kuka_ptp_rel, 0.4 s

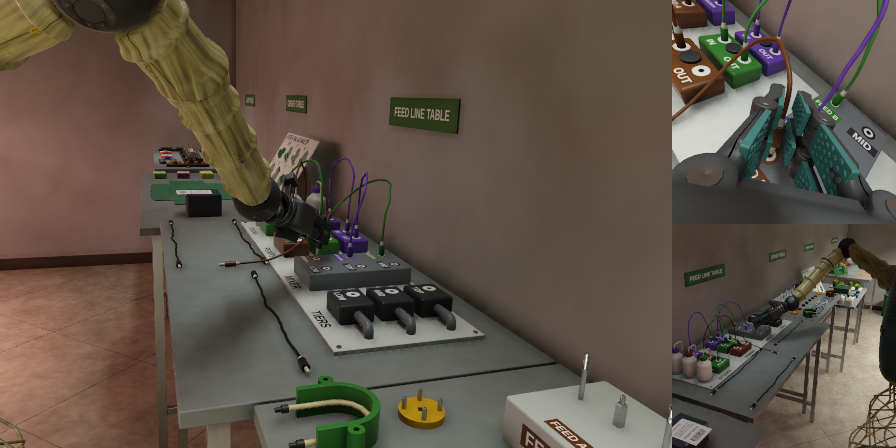R joints 124 56 26 115 -23 22 -51, 814 -306 104, 82 38 -43, 42 -91 0, 11. Torso joints 624. Camera 214 -1279 378, 54 82 -22, 84 -54 4

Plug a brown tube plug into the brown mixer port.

PTP_REL {A1 -0.25, A2 -0.11, A3 0.15, A4 -0.10, A5 -0.07, A6 0.09, A7 0.08}
GRIP(9.1)
